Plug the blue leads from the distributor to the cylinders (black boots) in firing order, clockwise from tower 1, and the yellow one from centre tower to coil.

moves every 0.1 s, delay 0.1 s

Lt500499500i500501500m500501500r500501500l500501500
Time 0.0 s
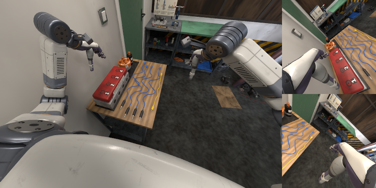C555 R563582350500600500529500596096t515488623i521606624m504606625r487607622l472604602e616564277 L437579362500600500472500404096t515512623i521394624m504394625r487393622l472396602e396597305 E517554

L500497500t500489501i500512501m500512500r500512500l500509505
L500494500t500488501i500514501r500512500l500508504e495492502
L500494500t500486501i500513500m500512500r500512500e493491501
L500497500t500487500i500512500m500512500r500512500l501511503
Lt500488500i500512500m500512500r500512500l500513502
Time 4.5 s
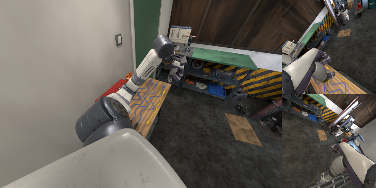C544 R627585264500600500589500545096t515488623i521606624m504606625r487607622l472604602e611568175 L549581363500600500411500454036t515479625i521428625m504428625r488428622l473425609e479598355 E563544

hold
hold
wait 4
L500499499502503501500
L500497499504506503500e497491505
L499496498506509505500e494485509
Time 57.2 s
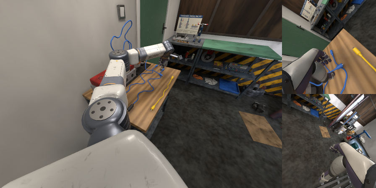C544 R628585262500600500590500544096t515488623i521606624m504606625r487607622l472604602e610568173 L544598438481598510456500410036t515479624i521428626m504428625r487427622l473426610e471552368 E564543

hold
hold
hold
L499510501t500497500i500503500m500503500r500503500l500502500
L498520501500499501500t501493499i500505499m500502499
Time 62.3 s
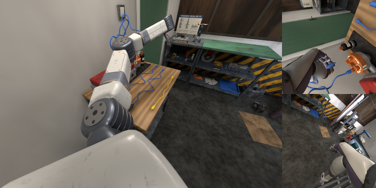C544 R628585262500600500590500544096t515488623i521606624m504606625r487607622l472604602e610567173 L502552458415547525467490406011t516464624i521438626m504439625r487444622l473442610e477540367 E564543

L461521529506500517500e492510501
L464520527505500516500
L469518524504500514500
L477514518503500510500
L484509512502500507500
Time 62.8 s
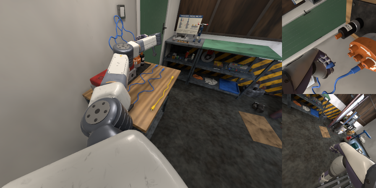C544 R628585262500600500590500544096t515488623i521606624m504606625r487607622l472604602e610568173 L483561472406519527471490405011t516464624i521438626m504439625r487444622l473442610e476546368 E564543

L492504506
L497501502501500501500
hold
hold
hold
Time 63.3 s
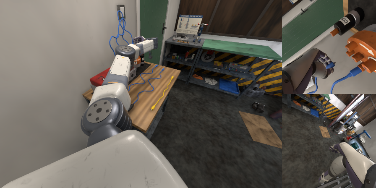C544 R628585262500600500590500544096t515488623i521606624m504606625r487607622l472604602e610568173 L479562474405514527471490405011t516464624i521438626m504439625r487444621l473442610e477547368 E564543

hold
hold
hold
hold
hold
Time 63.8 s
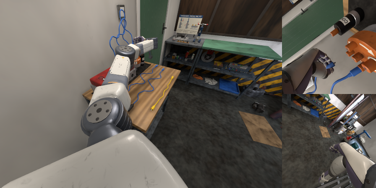C544 R628585262500600500590500544096t515488623i521606624m504606625r487607622l472604602e610568173 L479562474405514527471490405011t516464624i521438626m504439625r487444621l473442610e477547368 E564543

L500502499
L501512499501500501500
L501522499502500503500
L500527499503500504500
L500526499503500504500
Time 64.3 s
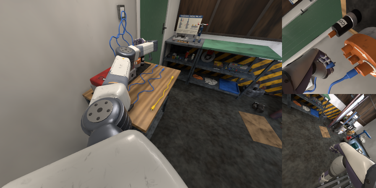C544 R628585262500600500590500544096t515488623i521606624m504606625r487607622l472604602e610568173 L480568474404511527472491405011t516464624i521438626m504439625r487444621l473442610e477550368 E564543

L500521499
L500514499
L499508501
L498505502
L499507502499500498500
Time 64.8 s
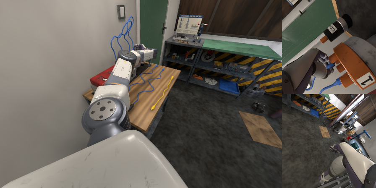C544 R628585262500600500590500544096t515488623i521606624m504606625r487607622l472604602e610568174 L480576474404507528472493404011t516464624i521438625m504439625r487444622l473442610e478553368 E564543

L499509502
L499509501
hold
hold
hold
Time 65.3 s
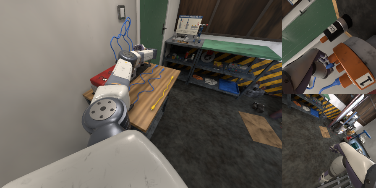C544 R628585262500600500590500544096t515488623i521606624m504606625r487607622l472604602e610568174 L479576474404508528472493404011t514464624i521438626m503439626r487443622l473442610e478554369 E564543

L500507502
L500504502
L500500502
L500496501
L500493501
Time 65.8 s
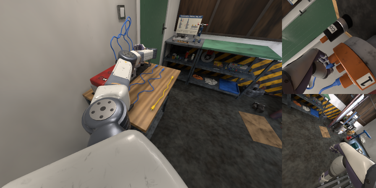C544 R628585262500600500590500544096t515488623i521606624m504606625r487607622l472604602e610568173 L479576474404509527472492404011t515464624i521438626m504439625r487444622l473442610e478553368 E564543

L500493500
hold
hold
hold
hold
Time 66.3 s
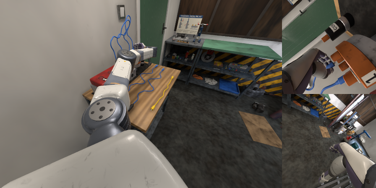C544 R628585262500600500590500544096t515488623i521606624m504606625r487607622l472604602e610568173 L479574474404509528472492404011t516464624i521438626m504439625r487444622l473442610e477552368 E564543

hold
L501503499500500502500
L502506499500500503500
L501507499
L499505500
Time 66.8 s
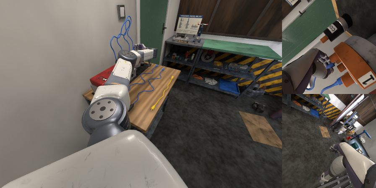C544 R628585262500600500590500544096t515488623i521606624m504606625r487607622l472604602e610568173 L480576474404506528472491404011t515464624i521438626m504439625r487444622l473442610e478553368 E564543

L498504501
L498505502
L499507502499500499500
L499509501499500498500
hold
